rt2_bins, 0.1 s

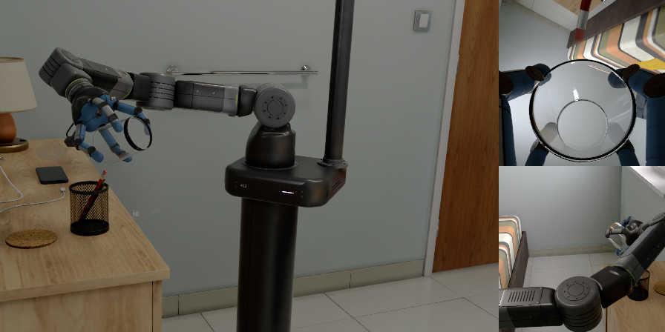R 631 -102 206, 31 81 -49, -73 54 43, 92, tips 0 -54 147, 47 2 147, 3 54 147, -52 -2 147. Camera 1701 585 488, -90 -35 -25, -37 93 4

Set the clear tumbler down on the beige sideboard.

0 131 131 129 114 125 132 125 128 128 128 128 128 128 128 128 128 128 128 128
